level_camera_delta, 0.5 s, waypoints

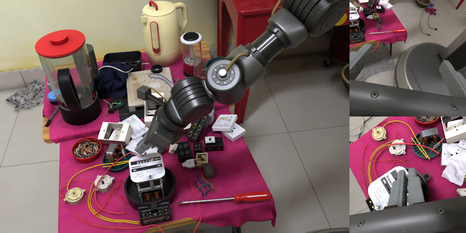R -138 675 665, -63 77 13, 21 0 98, 5. L -18 497 249, 39 49 78, 91 -5 -42, 110. Camera 808, -6 66 75, 100 9 0

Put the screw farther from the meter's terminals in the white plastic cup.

R543487561490526488496 L500500500
